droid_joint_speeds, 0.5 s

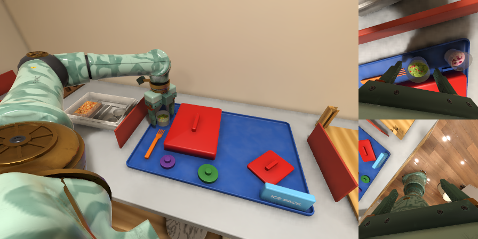R joints 138 40 -94 114 -95 119 -145, 383 -151 293, 0 0 -100, 0 -100 0, 110. L joints 85 86 -82 98 119 -99 140, 419 515 37, 0 -1 -100, 99 12 0, 81. Torso joints 276. Base. Head 52 40. Camera 145 67 460, 48 60 -64, 78 -62 0

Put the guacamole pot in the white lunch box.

[0.00, 0.00, 0.00, 0.00, 0.00, 0.00, 0.00, 0.00, 0.00, 0.00, 0.00, 0.00, 0.01, -0.01, 0.00, 0.62, 0.000, 0.000, 0.000, 0.000, 0.00, 0.00]
